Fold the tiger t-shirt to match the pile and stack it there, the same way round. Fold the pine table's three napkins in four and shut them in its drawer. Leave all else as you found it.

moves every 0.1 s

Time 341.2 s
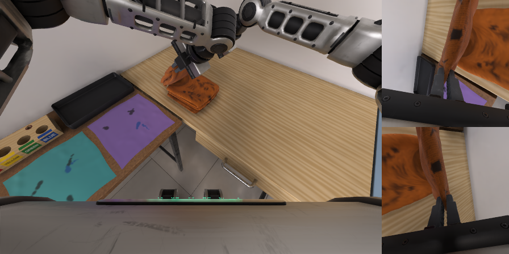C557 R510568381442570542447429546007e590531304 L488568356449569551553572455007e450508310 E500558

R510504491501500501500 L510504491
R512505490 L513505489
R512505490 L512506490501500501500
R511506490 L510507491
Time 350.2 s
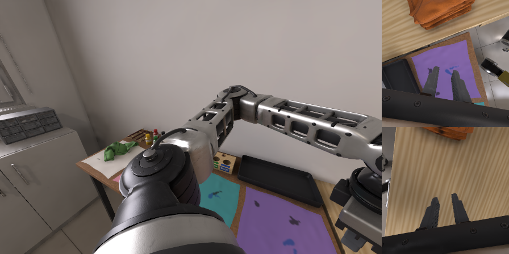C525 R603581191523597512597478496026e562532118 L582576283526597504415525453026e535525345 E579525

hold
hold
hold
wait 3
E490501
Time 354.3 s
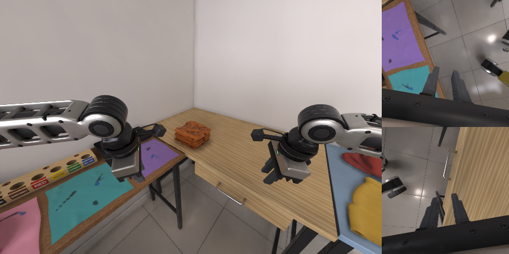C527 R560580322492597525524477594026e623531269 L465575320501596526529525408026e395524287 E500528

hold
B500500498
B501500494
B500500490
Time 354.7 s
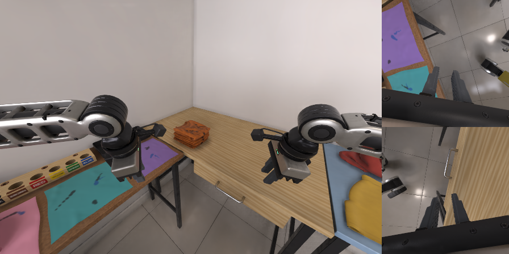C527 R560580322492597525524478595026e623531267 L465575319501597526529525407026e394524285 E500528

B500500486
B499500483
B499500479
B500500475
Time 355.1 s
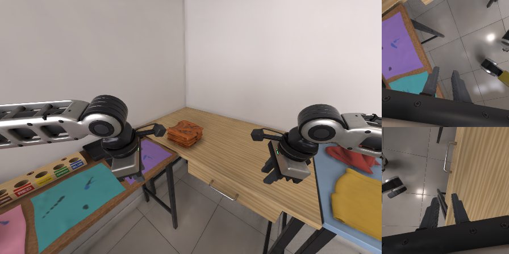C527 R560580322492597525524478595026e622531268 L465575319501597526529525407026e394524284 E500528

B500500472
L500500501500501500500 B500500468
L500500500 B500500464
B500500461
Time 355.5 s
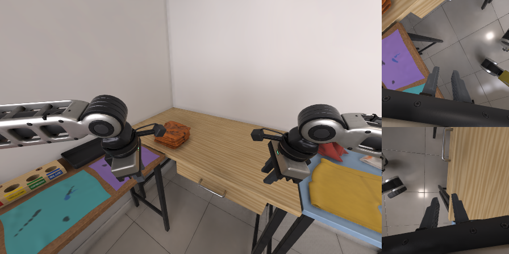C527 R560580322492597525524478595026e622531269 L465575320502597526528525407026e394524284 E500528

R501500500 B500500458
B500500454
R500500499500501500500 L501500500 B500500451
B500500448
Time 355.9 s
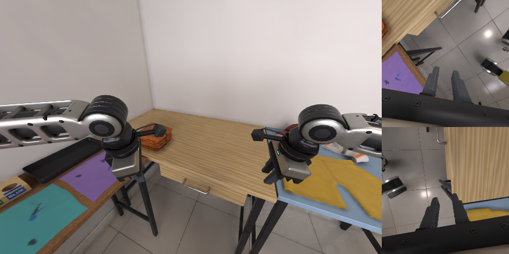C527 R560580322493597525524478594026e622531269 L465575320502597526528524407026e393524283 E500528

R500500500 B500500445
B500500442
B500500439
B500500436
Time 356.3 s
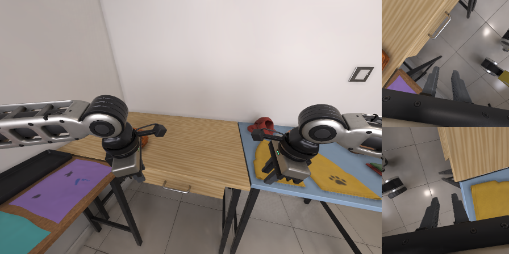C527 R560580322493597525524478594026e622531270 L465575320502597526528524407026e393524283 E500528

B500500433
B500500431
B500500429
B500500427
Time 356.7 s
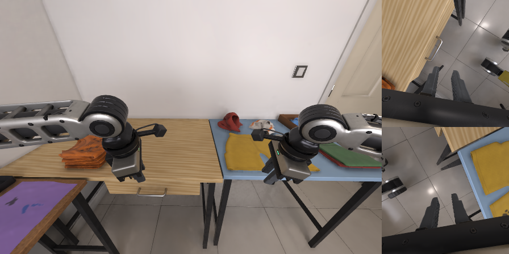C527 R560580322493597525524478594026e622531270 L465575320502597526528524407026e393524282 E500528

R501500500 B500500425
B500500423
B500500421
B500500420
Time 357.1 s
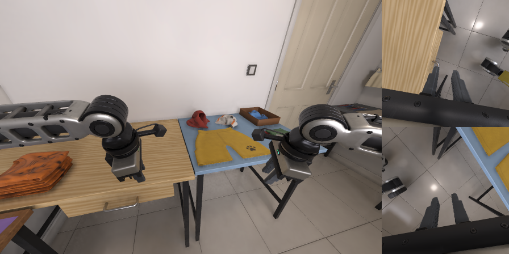C527 R560580322493597525524478594026e622531270 L465575320502597526528524407026e393524282 E500528

B500500418
B500500417
B500500416
B500500415
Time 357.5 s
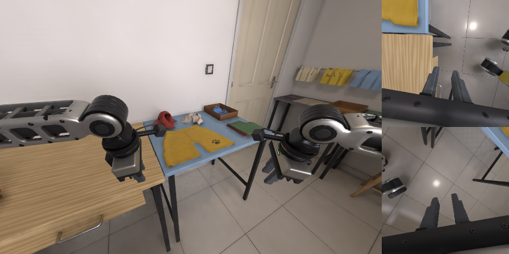C527 R560580322493597525524478594026e621531270 L465575320502597526528524407026e393524282 E500528

B500500414
L501500500 B500500414
B500500413
B500500413
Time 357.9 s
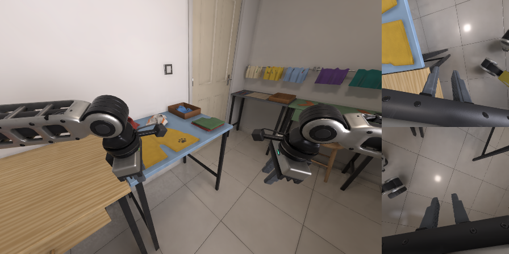C527 R560580322493597525524478594026e621531271 L465575320502597526528524407026e393524282 E500528

B500500413
B500500413
B500500413
B500500413
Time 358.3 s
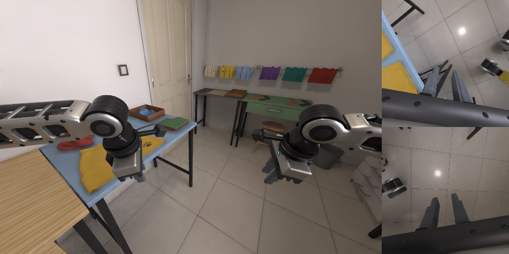C527 R560580322492597525524478594026e621531271 L465575320502597526528524407026e393524282 E500528

B500500414
B500500415
B500500416
B500500417
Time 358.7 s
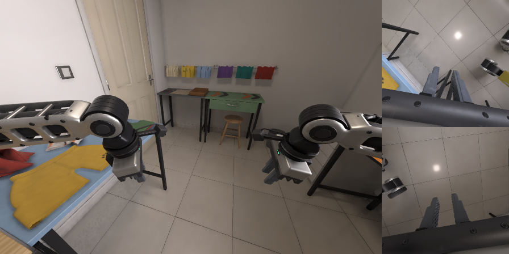C527 R560580322492597525524478594026e622531270 L465575320502597526528524407026e393524282 E500528

B500500418
B500500420
B500500421
B500500423
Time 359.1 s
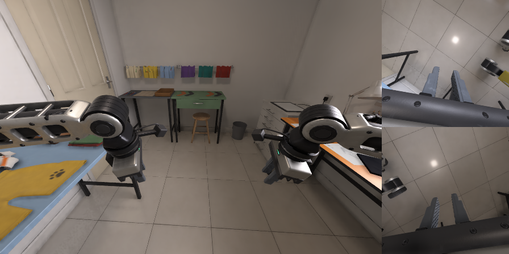C527 R560580322493597525524478594026e622531270 L465575320502597526528524407026e393524282 E500528

B500500425
B500500427
B500500429
B500500431
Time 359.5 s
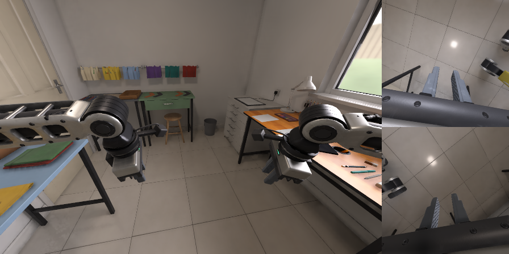C527 R560580322492597525524478594026e622531270 L465575320502597526528524407026e393524283 E500528

B500500434
L499500500 B500500437
B500500439
R499500500 B500500441
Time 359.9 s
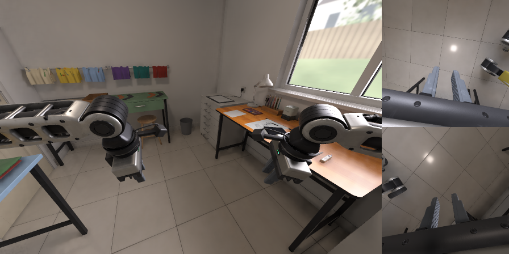C527 R560580322493597525524478594026e622531269 L465575320502597526528524407026e393524283 E500528

B500500445
L500500499 B500500448
B500500451
B500500454
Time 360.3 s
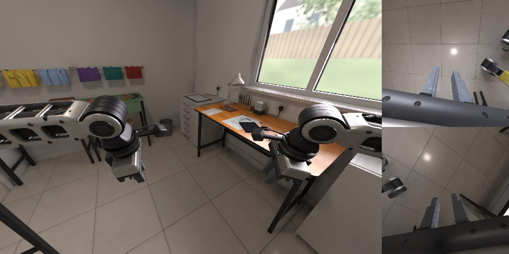C527 R560580322493597525524478594026e622531269 L465575319502597526528524407026e394524284 E500528

B500500458
B500500461
B500500464
B500500468
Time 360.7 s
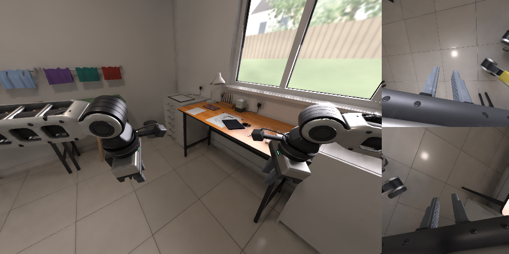C527 R560580322493597525524478594026e622531268 L465575319502597526528525407026e394524284 E500528

B500500472
L499500500 B500500475
B500500479
B500500483
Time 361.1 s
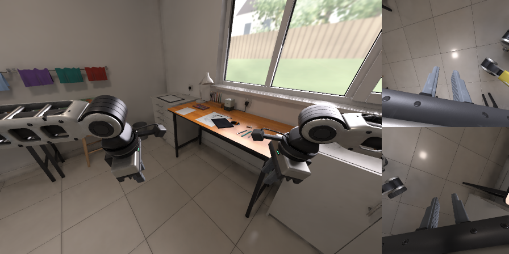C527 R560580322493597525524478594026e623531268 L465575319502597526528525407026e394524285 E500528

R499500501 B500500487
B500500490
B500500494
hold
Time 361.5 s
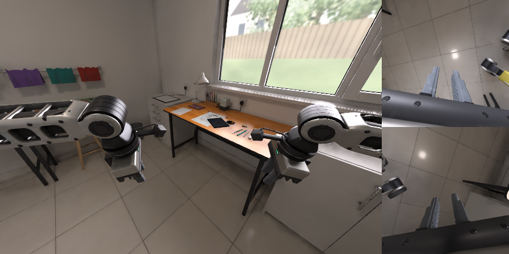C527 R560580322493597525524478594026e623531267 L465575319502597526528525407026e394524285 E500528

hold
hold
E509497
E533491
E566482
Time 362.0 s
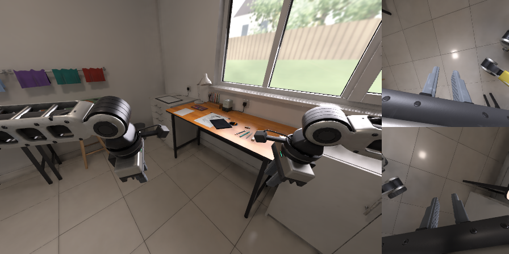C526 R563580319494597525528478593026e624532262 L469575321503597526524525406026e397525290 E503527

E599474
E622468
E630466
E622469
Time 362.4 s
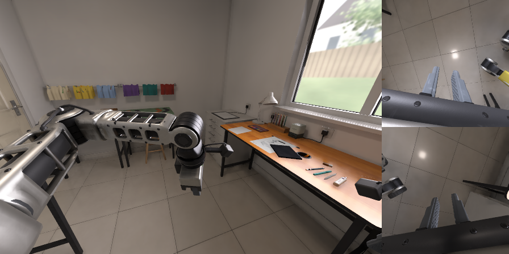C519 R597583281506597525568478570026e625534202 L514578325514597522479525405026e436527330 E530520

E598475
E563484
hold
hold
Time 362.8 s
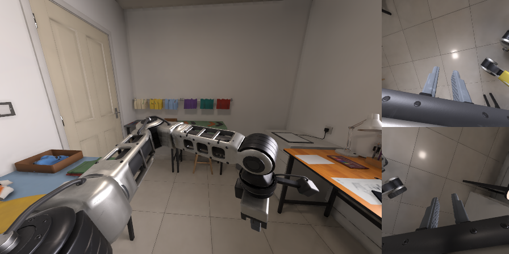C514 R609585245514597522587478543026e609536162 L545580315521597516448525418026e473529346 E549515

hold
hold
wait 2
E499500
E487508
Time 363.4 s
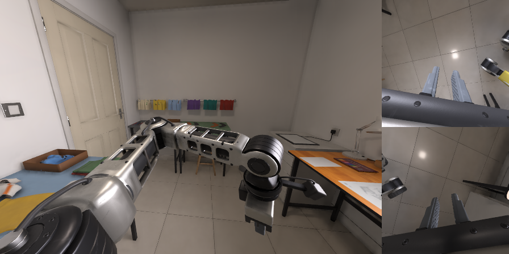C514 R609585244514597522588478542026e608536161 L546580315521597516447525419026e474529346 E550515

E460524
E426544
E395563
E375575
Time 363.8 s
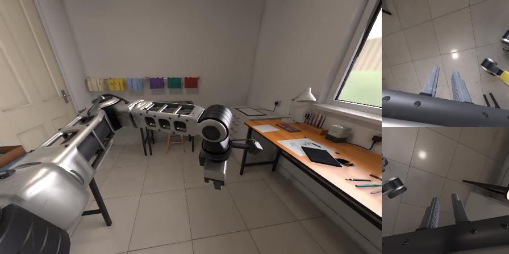C525 R599581279507597525570478568026e625532199 L516576325515597521476525406026e438525332 E531526

E371578
E382571
E408555
E444533
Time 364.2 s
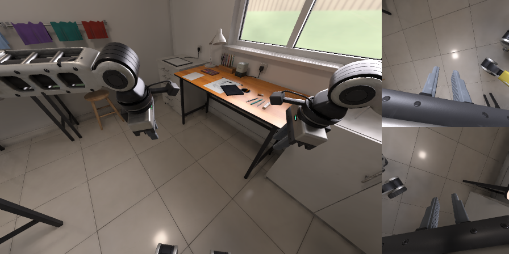C542 R565575321494597525530478593026e625526262 L470570324503597526523525406026e398519293 E503543

hold
hold
hold
hold
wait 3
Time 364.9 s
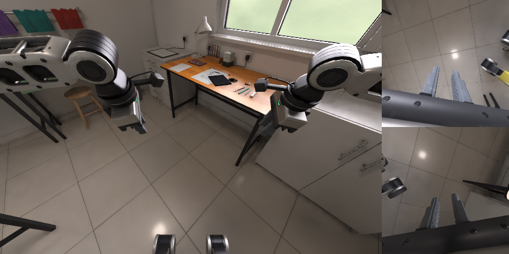C544 R559574325493597525524478594026e623526270 L465569322502597526528525407026e394519288 E500545

B500500497
B500500491
B500500485
B500500480
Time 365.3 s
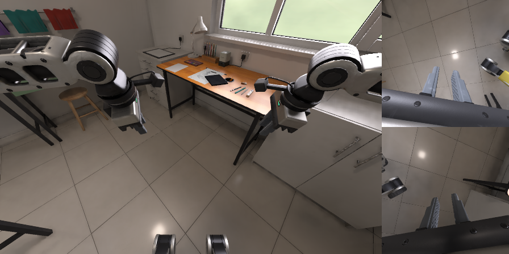C544 R559574325493597525524478594026e622526271 L465569322502597526528525407026e394519287 E500545

B500500474
B500500468
R501500500 L501500500 B500500462
B500500457
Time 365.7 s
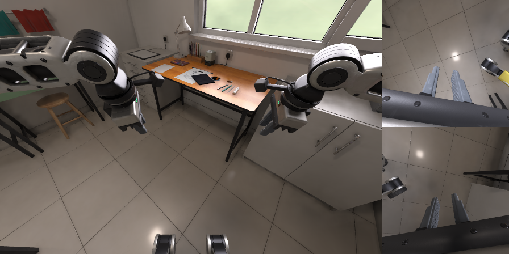C544 R560574325493597525524478594026e622526272 L465569322502597526528525407026e393519286 E500545

B500500452
B500500447
B500500443
B500500439
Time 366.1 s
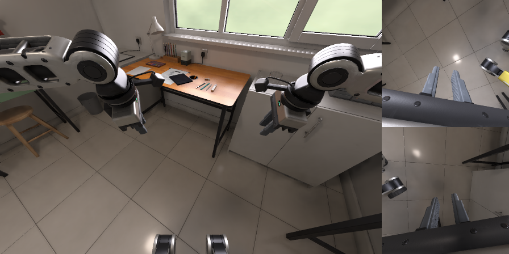C544 R560574325493597525524478594026e622526272 L465569322502597526528524407026e393519285 E500545

R500500499 B500500434
L501500500 B500500430
R501500500 B500500427
B500500425
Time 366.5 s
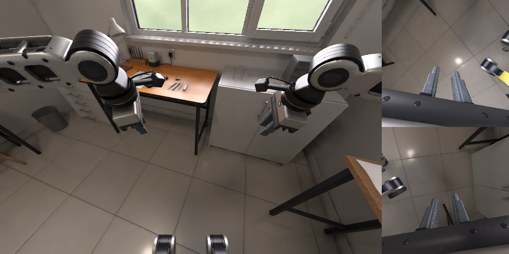C544 R560574324493597525524478594026e622526273 L465569322502597526528524407026e393519285 E500545

B500500422
B500500420
B500500418
B500500417
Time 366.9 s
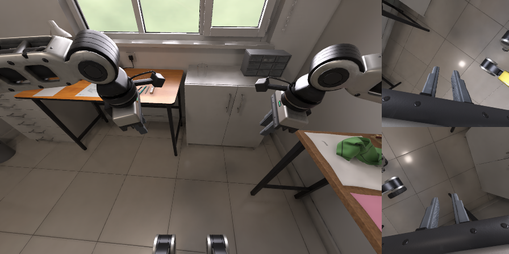C544 R560574325493597525524478594026e621526273 L465569322502597526528524407026e393519285 E500545

B500500416
B500500415
B500500415
B500500416
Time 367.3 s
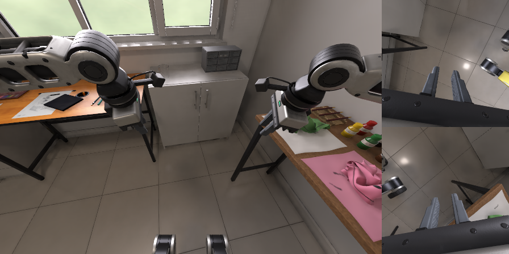C544 R560574324492597525524478594026e621526273 L465569322502597526528524407026e393519285 E500545

B500500417
B500500418
B500500419
B500500421
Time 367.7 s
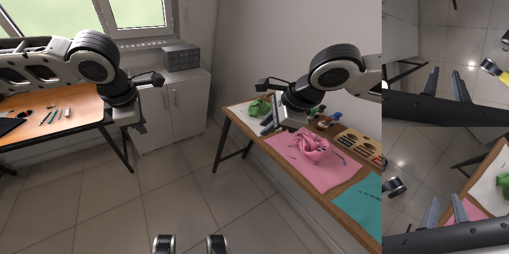C544 R560574324492597525524478594026e621526273 L465569322502597526528524407026e393519285 E500545

B500500424
B500500427
B500500430
B500500433
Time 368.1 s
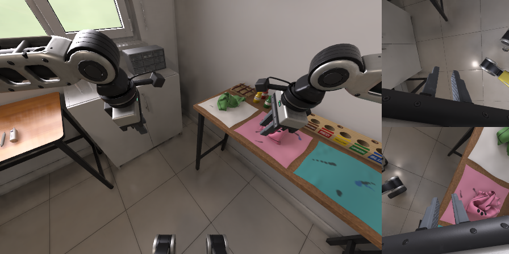C544 R560574325492597525524478594026e622526272 L465569322502597526528524407026e393519285 E500545

B500500437
B500500442
B500500447
L499500500 B500500451
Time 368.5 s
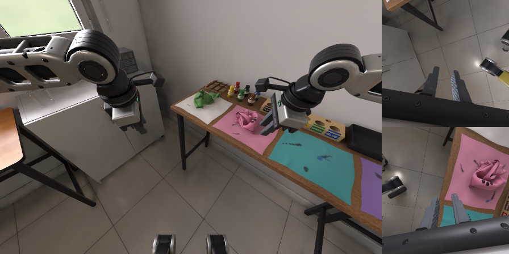C544 R560574325492597525524478594026e622526272 L465569322502597526528524407026e394519286 E500545

R499500500 B500500456
B500500462
B500500467
B500500473
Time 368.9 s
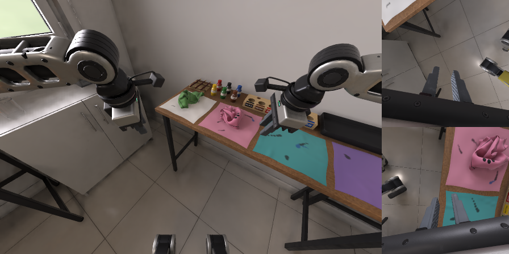C544 R560574325493597525524478594026e622526271 L465569322502597526528525407026e394519287 E500545

B500500479
B500500484
R499500501 L499500500 B500500490
B501500495
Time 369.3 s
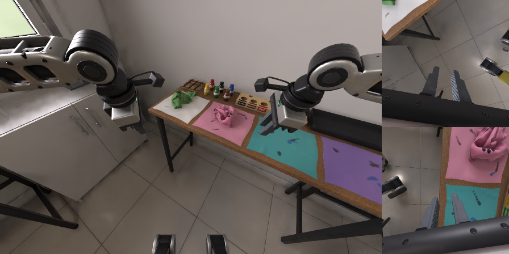C544 R559574325492597525524478594026e623526270 L465569322502597526528525407026e394519288 E500545

B507500491
B518500478
R501501500 B531499462
L501501502 B542498448
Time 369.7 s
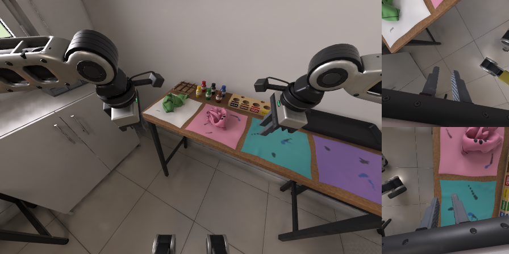C544 R560574324493597525524477594026e622526270 L465569322502596526528525407026e393519284 E500545

R502501501 B550497438
L501500501 B554497433
B556497431
L501500500 B554496433
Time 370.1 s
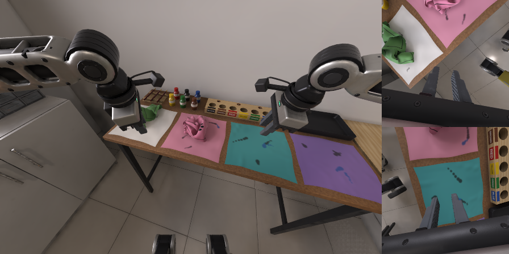C544 R560574325493597525524478594026e622526269 L465569322502597526528524407026e393519282 E500545

B548497440
B540498450
B529499463
R499499499 B517499478
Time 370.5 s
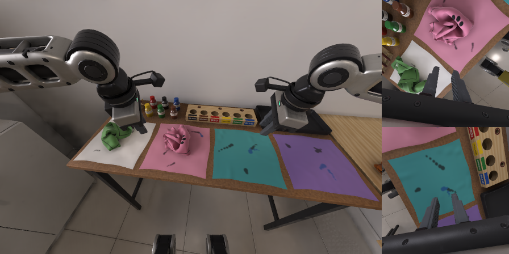C544 R560574324492597525524478594026e622526269 L465570322502597526528524407026e394519286 E500545

R499499499 L499499498
L498499498
hold
hold
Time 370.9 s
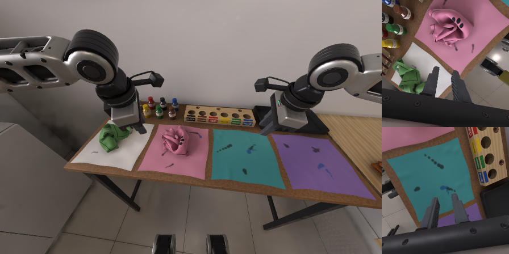C544 R560574325493597525524478594026e623526270 L465569322502597526528525407026e394519288 E500545

hold
hold
hold
B500500498
B500500492
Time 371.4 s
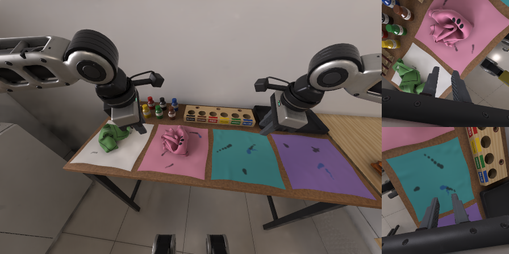C544 R560574325493597525524478594026e623526270 L465569322502597526528525407026e394519288 E500545

B500500485
B500500479
B500500473
L501500500 B500500466
